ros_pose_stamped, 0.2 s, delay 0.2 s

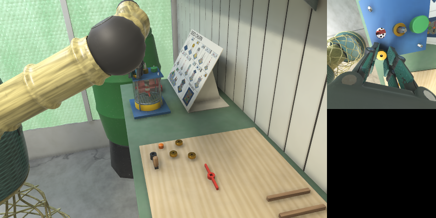R 650 90 195, 0 0 -100, 81 -59 0, 22. Base. Camera 445 -900 555, 26 84 -47, 94 -33 -6
pose: {position: {x: 0.6497, y: 0.0905, z: 0.1946}, orientation: {x: -0.890, y: -0.455, z: -0.002, w: 0.000}}
gripper: {position: 0.0222}
base: {forward: 0.0000, left: 0.0000, turn_left: 0.000}

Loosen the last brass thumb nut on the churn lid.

pose: {position: {x: 0.6504, y: 0.0892, z: 0.1944}, orientation: {x: -0.617, y: -0.787, z: -0.002, w: 0.002}}
gripper: {position: 0.0127}
